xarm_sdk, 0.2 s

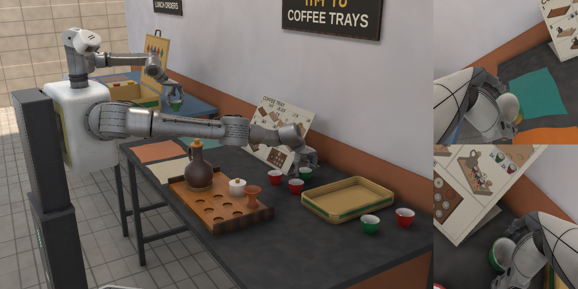R 873 -281 45, 1 -1 -100, 100 9 0, 85, tips 10 0 134, 25 101 135, 7 101 135, -11 44 71. L 638 427 243, 1 0 -100, -98 -21 -1, 49, tips 13 -17 134, 26 -82 136, 7 -83 135, -11 -47 60. Base. Camera -334 -1502 828, 50 79 -36, 84 -54 -4
right.set_servo_cartesian([873.1, -281.5, 44.9, 179.7, 0.5, 95.4])
right.set_gripper_position(694)
right.move_thumb(10.4, 0.4, 133.8)
right.move_index(25.3, 101.3, 135.4)
right.move_middle(7.3, 101.3, 135.3)
right.move_ring(-10.8, 43.6, 70.9)
left.set_servo_cartesian([638.0, 426.9, 243.1, -179.7, -0.2, -77.6])
left.set_gripper_position(404)
left.move_thumb(13.1, -16.7, 133.7)
left.move_index(25.5, -81.6, 135.7)
left.move_middle(7.2, -82.7, 135.2)
left.move_ring(-10.7, -47.0, 60.1)
base.move(0.0, 0.0, 0.0)

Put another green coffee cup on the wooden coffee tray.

right.set_servo_cartesian([873.0, -281.4, 45.0, 179.7, 0.5, 95.4])
right.set_gripper_position(633)
right.move_thumb(11.4, 4.9, 133.8)
right.move_index(25.3, 96.8, 135.4)
right.move_middle(7.3, 96.8, 135.3)
right.move_ring(-10.8, 43.1, 70.2)
left.set_servo_cartesian([638.0, 426.8, 243.4, -179.8, -0.1, -77.7])
left.set_gripper_position(284)
left.move_thumb(14.1, -25.8, 132.7)
left.move_index(24.6, -77.4, 134.5)
left.move_middle(7.4, -77.7, 134.2)
left.move_ring(-10.7, -47.1, 60.1)
base.move(0.1, 0.0, 0.0)
